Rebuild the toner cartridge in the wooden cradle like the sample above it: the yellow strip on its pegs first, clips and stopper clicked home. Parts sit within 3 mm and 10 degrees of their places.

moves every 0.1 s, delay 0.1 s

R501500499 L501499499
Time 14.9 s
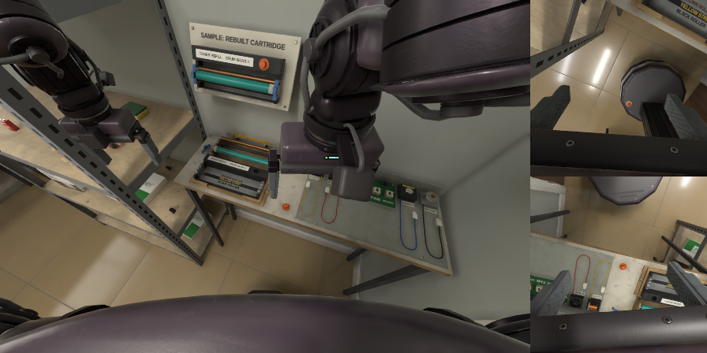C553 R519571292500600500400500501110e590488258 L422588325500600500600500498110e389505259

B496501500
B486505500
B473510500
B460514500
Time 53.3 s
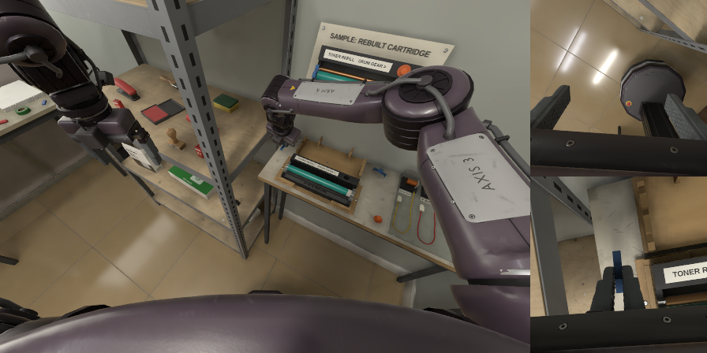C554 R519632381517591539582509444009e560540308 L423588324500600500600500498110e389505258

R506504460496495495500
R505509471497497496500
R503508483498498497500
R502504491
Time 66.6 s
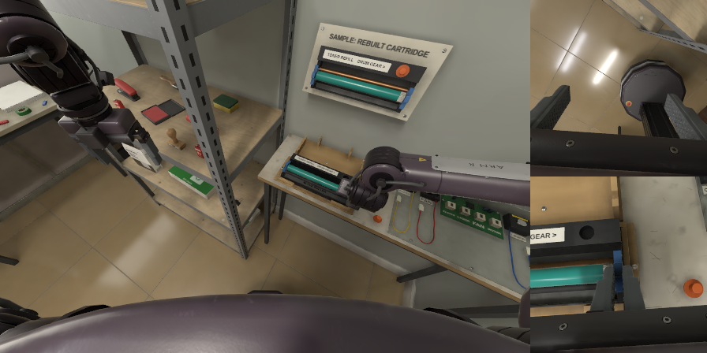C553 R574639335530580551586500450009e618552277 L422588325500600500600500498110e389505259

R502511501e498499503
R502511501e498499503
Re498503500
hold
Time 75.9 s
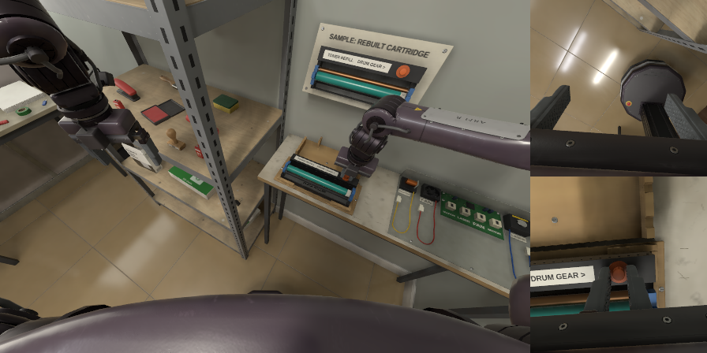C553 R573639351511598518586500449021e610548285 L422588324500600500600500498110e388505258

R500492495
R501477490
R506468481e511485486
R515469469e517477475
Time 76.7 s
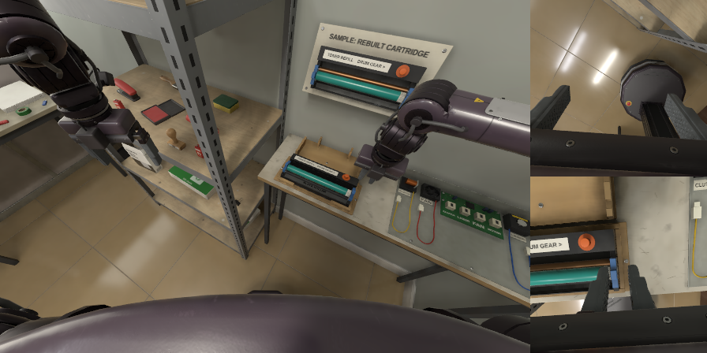C553 R580622335511598519586500449021e621539269 L422588325500600500600500498110e388505259

hold
hold
R500500499
hold
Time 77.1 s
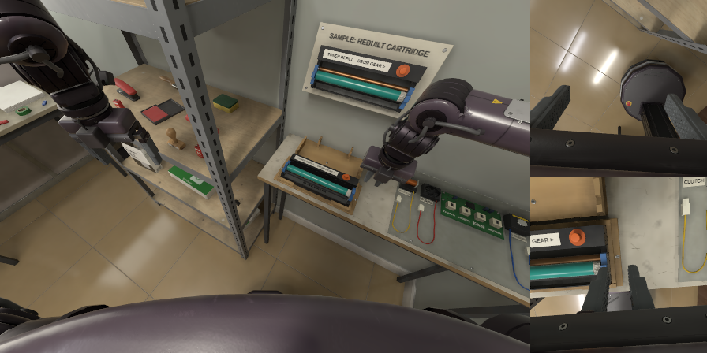C554 R581622333511598518586500449021e622539268 L422588325500600499600500498110e389505258

hold
hold
hold
hold
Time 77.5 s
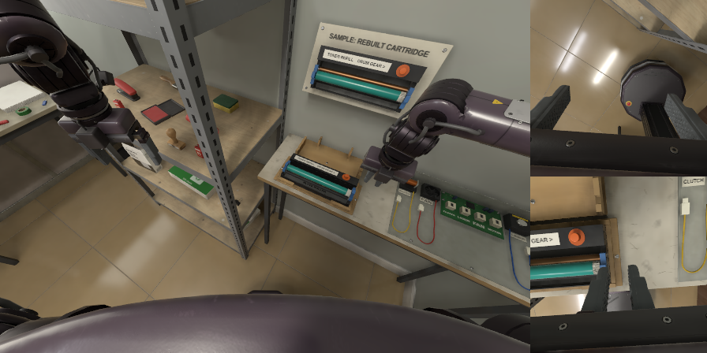C553 R581622333511598518586500449021e622539268 L422588325500600500600500498110e388505259

hold
hold
hold
hold
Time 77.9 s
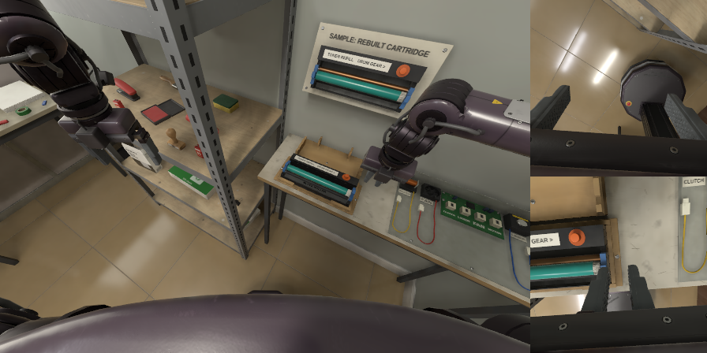C553 R581622333511598518586500449021e622539268 L422588325500600500600500498110e388505259

hold
hold
hold
hold
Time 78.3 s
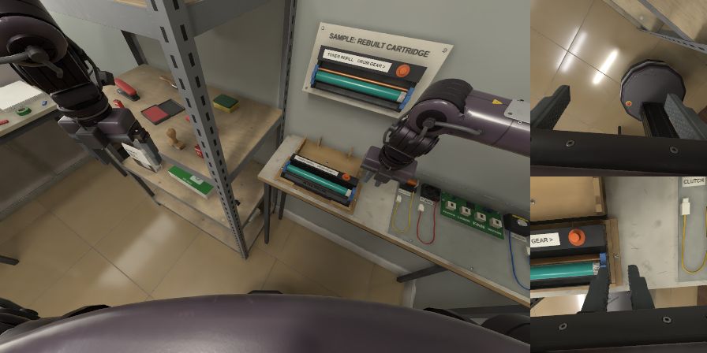C553 R581622333511598518586500449021e622539268 L422588325500600500600500498110e388505259

done
